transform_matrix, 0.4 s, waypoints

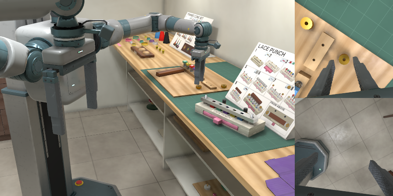R 400 -450 1072, 0 0 -100, 0 -100 0, 128. L 502 494 855, 0 0 -100, -18 -98 0, 46. Base. Camera 774 -987 1382, -32 86 -39, 94 35 0
right matrix: 1.000 0.000 -0.002 0.400 0.000 -1.000 0.002 -0.450 -0.002 -0.002 -1.000 1.072; gripper: 0.128
left matrix: 0.984 -0.177 -0.001 0.502 -0.177 -0.984 0.002 0.494 -0.002 -0.001 -1.000 0.855; gripper: 0.046
base: 0.000 0.000 0.000

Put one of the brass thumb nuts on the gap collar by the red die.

right matrix: 1.000 0.001 -0.001 0.400 0.001 -1.000 0.001 -0.450 -0.001 -0.001 -1.000 1.072
left matrix: 0.984 -0.177 -0.002 0.502 -0.177 -0.984 0.003 0.493 -0.002 -0.002 -1.000 0.825
